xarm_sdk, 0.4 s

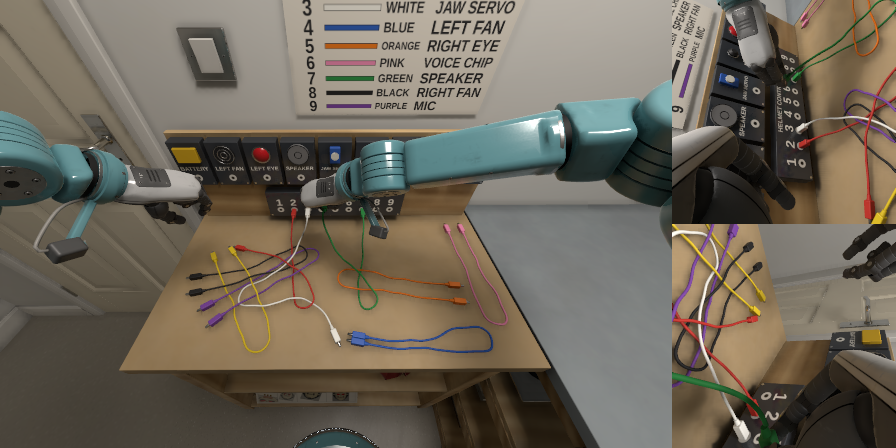R 578 26 141, 61 -5 -79, 7 100 -1, 0, tips 15 36 124, 16 57 126, 6 36 72. L 490 267 196, 35 24 -91, -57 82 0, 11, tips 16 -29 124, 15 -66 126, 6 -43 74. Base. Head 0 46. Camera 177 0 494, 70 0 -72, 0 -100 0
right.set_servo_cartesian([578.1, 26.2, 141.5, -179.5, 37.4, 176.3])
right.set_gripper_position(0)
right.move_thumb(14.8, 36.3, 123.7)
right.move_index(15.9, 56.6, 125.5)
right.move_middle(5.8, 35.7, 71.9)
left.set_servo_cartesian([490.1, 267.3, 195.7, 179.9, 25.0, -145.1])
left.set_gripper_position(97)
left.move_thumb(15.6, -28.7, 124.4)
left.move_index(15.4, -66.0, 125.7)
left.move_middle(6.1, -43.3, 74.1)
base.move(0.0, 0.0, 0.0)
head.move(0.0, 45.9)

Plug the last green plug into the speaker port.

right.set_servo_cartesian([594.9, 88.0, 163.0, -179.9, 37.8, 179.4])
right.move_thumb(18.9, 61.8, 112.5)
right.move_index(21.7, 29.5, 111.9)
right.move_middle(5.7, 35.5, 71.8)
left.set_servo_cartesian([490.0, 267.3, 195.8, 180.0, 25.0, -145.1])
left.set_gripper_position(92)
left.move_thumb(15.6, -28.2, 124.4)
left.move_index(15.0, -66.1, 125.8)
left.move_middle(6.0, -43.0, 73.7)
head.move(0.1, 45.9)
